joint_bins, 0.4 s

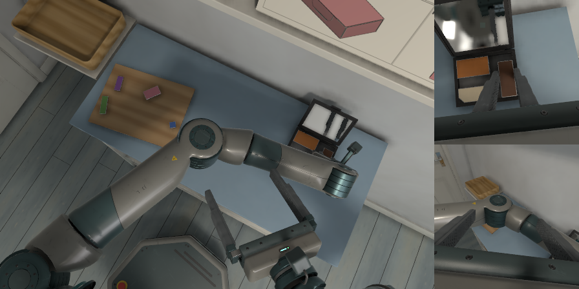R joints 74 20 -32 139 -107 89 49, 467 38 411, 39 81 -45, 85 -50 -17, 128. L joints 82 -3 -94 65 -123 80 85, 762 -98 41, 45 9 -89, 20 -98 0, 31. Torso joints 655. Base. Camera 368 23 1045, 20 17 -97, 64 -77 0

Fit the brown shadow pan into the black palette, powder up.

128 128 128 128 128 128 128 255 127 128 127 128 127 127 129 42 128 128 128 128
